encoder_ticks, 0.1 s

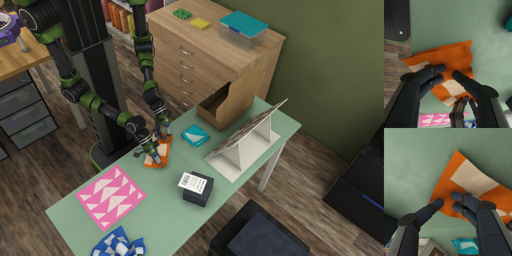R joints -17 -1 87 -22 -40 -132, 542 -86 21, 19 19 -96, -96 26 -13, 13, tips 0 -16 145, 12 14 146, -12 14 146. L joints -32 -12 97 -32 -42 -116, 443 24 21, 20 -26 -95, 97 20 15, 12, tips 0 16 145, 12 -12 146, -12 -15 147. Torso joints 723. Base. Camera 1192 -524 1204, -45 46 -77, 70 71 2
1852,2034,3038,1798,1592,541,13,0,-16,145,12,14,146,-12,14,146,1689,1907,3154,1689,1574,729,12,0,16,145,12,-12,146,-12,-15,147,723,0,0,2048

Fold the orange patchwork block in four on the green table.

1839,2057,3008,1830,1616,500,15,0,-16,145,12,18,148,-12,14,146,1664,1889,3163,1628,1550,824,18,0,16,145,12,-24,150,-12,-15,146,723,0,0,2048
